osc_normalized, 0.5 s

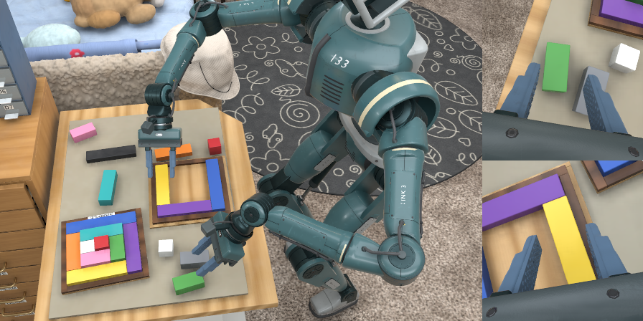R 550 -35 82, 20 59 -78, 95 -32 0, 48. L 527 271 104, 64 -6 -77, -10 -100 0, 47. Base. Camera 638 885 1163, -21 -62 -75, -95 32 0

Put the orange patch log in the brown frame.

[-0.102, -0.209, 0.024, -0.002, 0.007, -0.571, 0.13, 0.000, 0.000, 0.000, 0.000, 0.000, 0.000, 0.14, 0.000, 0.000, 0.000]
